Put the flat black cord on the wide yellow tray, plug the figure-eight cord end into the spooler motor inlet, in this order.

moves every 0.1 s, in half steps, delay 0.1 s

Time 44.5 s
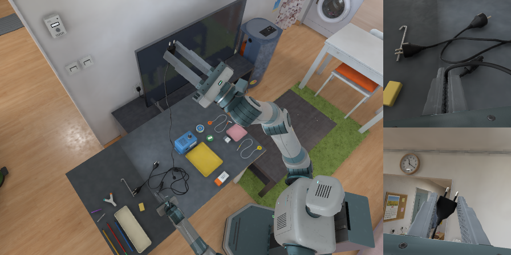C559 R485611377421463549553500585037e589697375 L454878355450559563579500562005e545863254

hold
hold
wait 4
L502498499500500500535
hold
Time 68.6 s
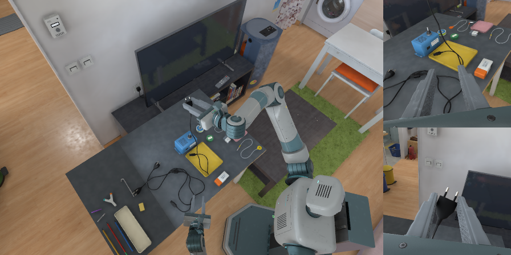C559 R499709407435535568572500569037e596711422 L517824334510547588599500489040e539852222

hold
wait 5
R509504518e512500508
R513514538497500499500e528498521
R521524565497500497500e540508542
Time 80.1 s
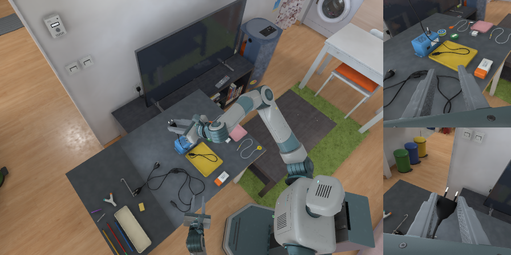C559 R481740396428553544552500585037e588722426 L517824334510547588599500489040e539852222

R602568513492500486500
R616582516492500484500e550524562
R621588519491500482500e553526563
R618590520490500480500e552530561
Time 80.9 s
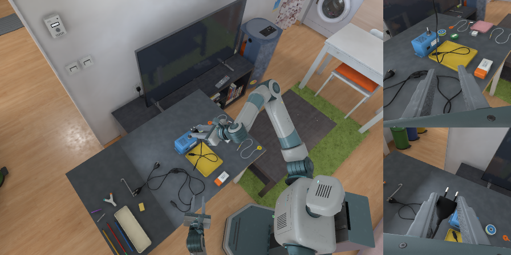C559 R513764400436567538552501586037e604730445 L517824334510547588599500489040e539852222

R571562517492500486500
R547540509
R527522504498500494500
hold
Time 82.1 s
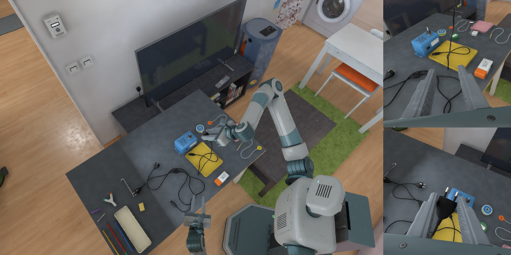C559 R523774403442573535552500585037e609734450 L517824334510547588599500489040e539852222

hold
hold
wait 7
R520498513
R542500531
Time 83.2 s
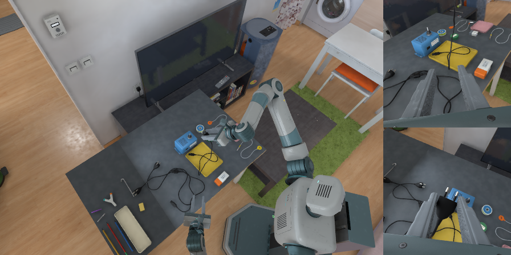C559 R523774403442573535552500585037e609734450 L517824334510547588599500489040e539852222

R573502555
R594506575499500498500e599546560
R604510588e616558564
R600512596499500496500e619568561
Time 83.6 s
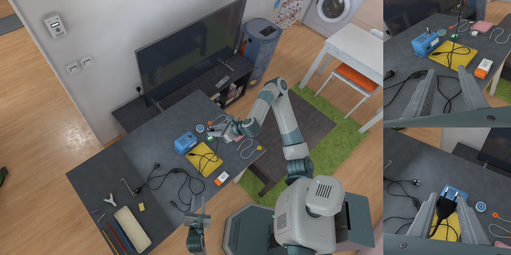C559 R536775413442573535552500586037e622740458 L517824334510547588599500489040e539852222

R591518599498502494500e615578558
R581522601497502493500e608584550
R572524605497502493500e605586542
R567524603
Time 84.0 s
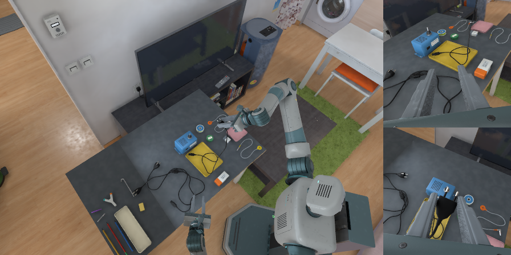C559 R547778426443575534552500585037e636749464 L517824334510547588599500489040e539852222

R558522591498500494500
R548518573
R532512548
hold
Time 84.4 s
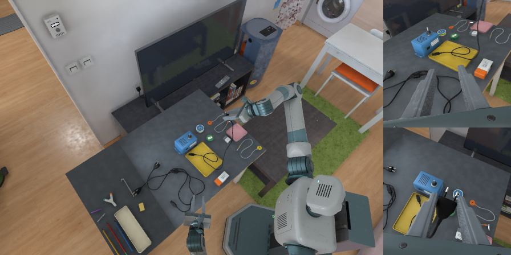C559 R557781441445577533552501586037e652764469 L517824334510547588599500489040e539852222

hold
hold
hold
hold
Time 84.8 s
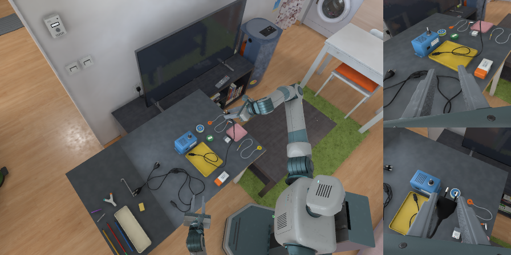C559 R557782442446577533552500585037e653765469 L517824334510547588599499489040e539852222

hold
hold
hold
hold
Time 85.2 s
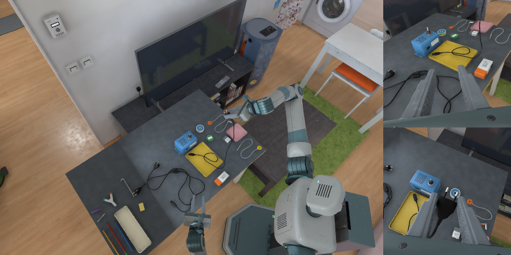C559 R557782442446577533552500585037e653765469 L517824334510547588599500489040e539852222

hold
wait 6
R499496496
R484496487
R464496475
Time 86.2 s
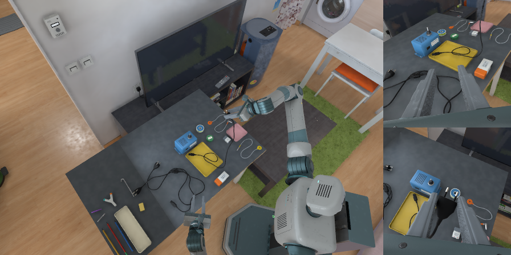C559 R557782442446577533552500585037e653765469 L517824334510547588599500489040e539852222

R436496459
R411494445
R394494432e393430474
R385494427501500502500e383428465
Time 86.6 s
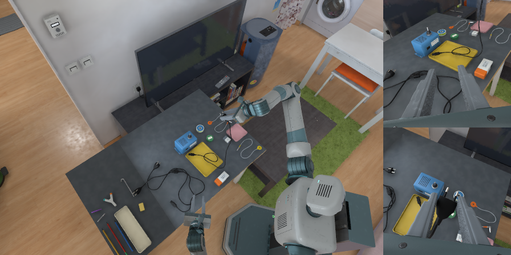C559 R550782438446577533552500585037e645759468 L517824334509547588599500489040e539852222

R379496429e381436459
R379500438e384448458
R383514465498500501500e400470464
R393526495497500497500
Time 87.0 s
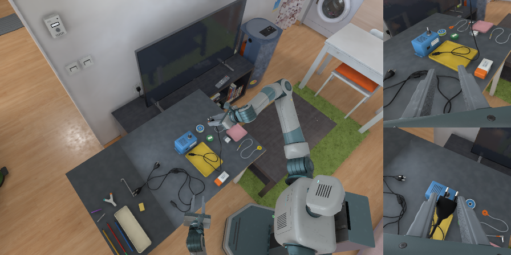C559 R531781428446577534552500585037e627749462 L517824334510547588599500489040e539852222

R411540531495500493500
R430548558494498491500
R446554575494498491500
R457554582493500492500
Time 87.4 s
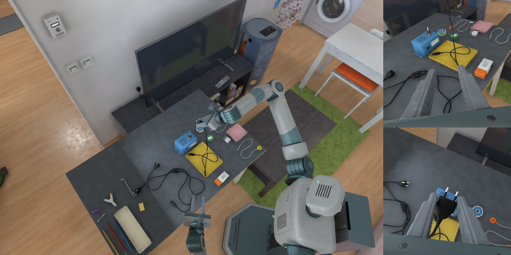C559 R516786430449580532553500585037e617748460 L517824334510547588599500489040e539852222

R467546575494500491500
R475536562495500493500
R485522538
R493510520
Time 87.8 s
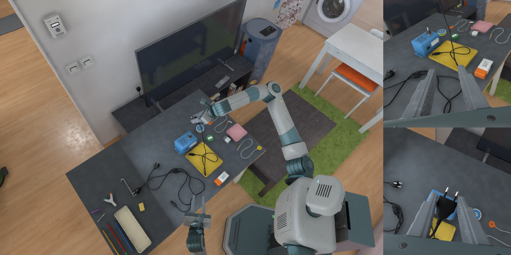C559 R510794442453583529552500585037e616754461 L517824334509547588599500489040e539852222

hold
hold
hold
hold
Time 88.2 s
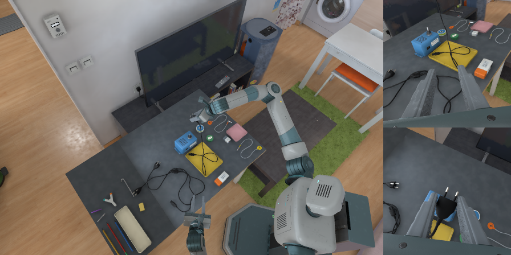C559 R509796445453584528552501585037e616755462 L517824334510547588599500489040e539852222

hold
hold
hold
hold
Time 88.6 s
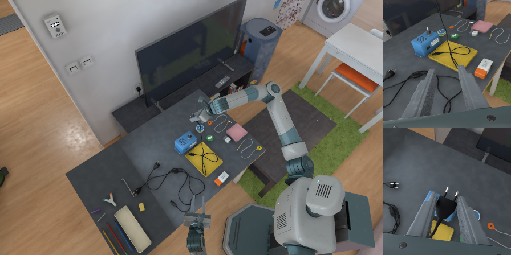C559 R509796445453584528552501585037e616755462 L517824334510547588599500489040e539852222

hold
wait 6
R516504507
R533512517499500498500
R554524532499500496500
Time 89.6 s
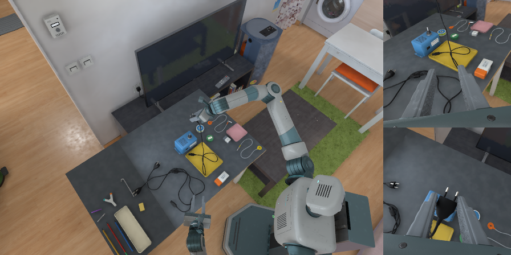C559 R509796445453584528552500585037e617755462 L517824334510547588599500489040e539852222

R569532544e562528525
R578536551498500494500
R583538553498500494500
R583538551496500495500
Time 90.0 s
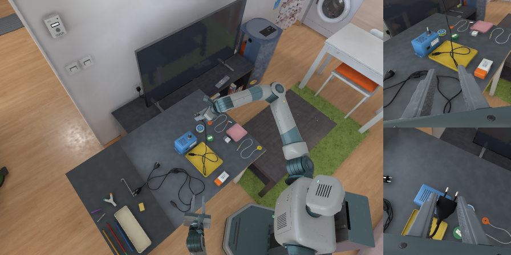C559 R518800450454585528552500585037e626759465 L517824334510547588599500489040e539852222

R580536550496500495500
R571532543
R558524533499500496500
R539516521
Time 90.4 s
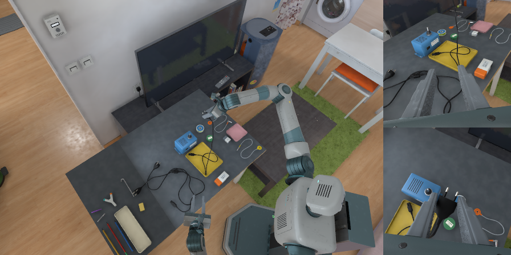C559 R530806458456586526552501585037e638766469 L517824334510547588599500489040e539852222

hold
hold
hold
hold
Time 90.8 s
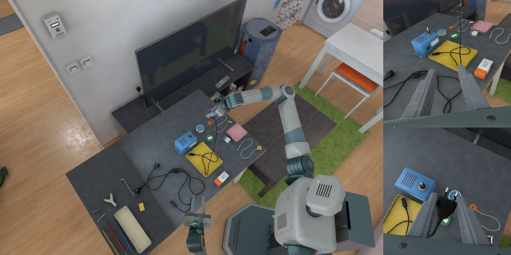C559 R535809461457587525552501586037e642769470 L517824334510547588599500489040e539852222

hold
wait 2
R501516504
R503536512
R503560523
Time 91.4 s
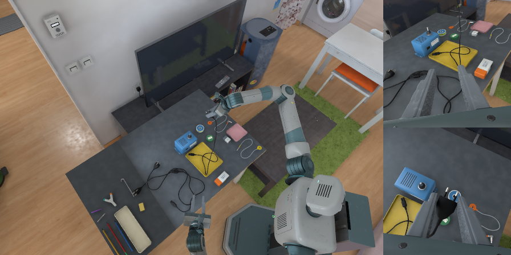C559 R535810461457587526552500585037e643769470 L517824334510547588599500489040e539852222

R504572531
R505580535
R505584535
R504576531
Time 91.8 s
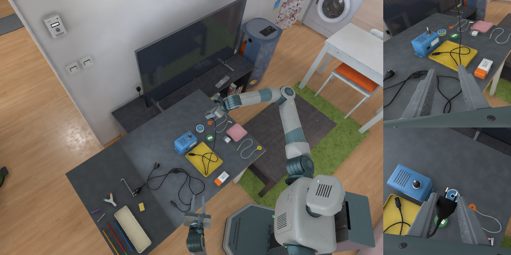C559 R535819465457587525552500585037e645773470 L517824334510547588599500489040e539852222

R503564525
R504540516
hold
R503506501
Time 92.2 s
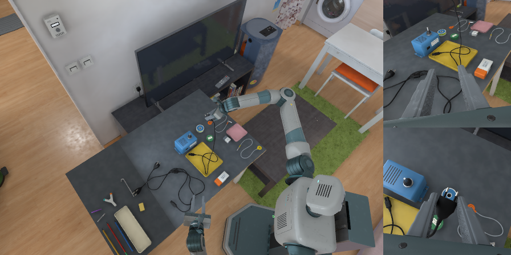C559 R535831470457587525552501585037e648777471 L517824334510547588599500489040e539852222

hold
hold
R501498497
hold
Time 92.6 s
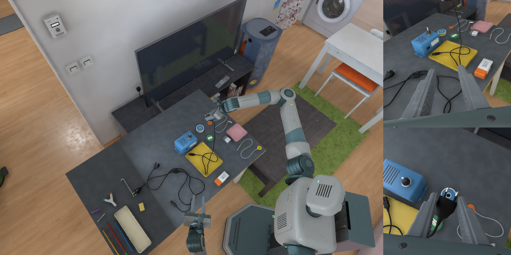C559 R536831470457587526552500585037e648777471 L517824334510547588599500489040e539852222

hold
hold
R500496496e493490498
hold
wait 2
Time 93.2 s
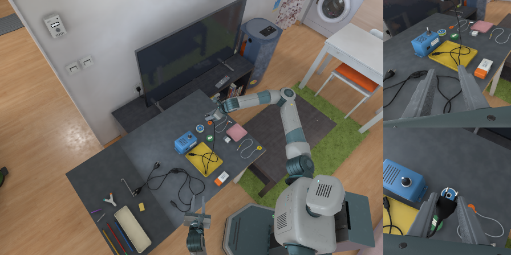C559 R535831470457587526552500585037e647776471 L517824334510547588599500489040e539852222

hold
hold
R487498484
R470498467
R446500446
